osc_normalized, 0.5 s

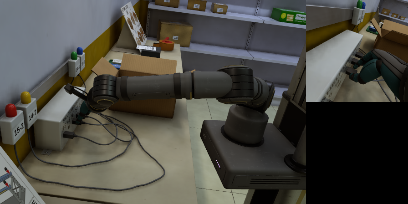R 615 20 57, 50 -10 -86, -22 -98 -2, 8, tips 11 25 104, 13 53 106, 5 37 53. Base. Camera 517 759 492, -15 -89 -44, -99 11 12

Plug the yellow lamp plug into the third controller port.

[-0.305, 0.052, 0.384, 0.000, 0.000, 0.000, 0.44, 0.012, -0.059, 0.000, 0.000, 0.057, -0.006, 0.001, -0.006, 0.047, 0.000, 0.000, 0.000]
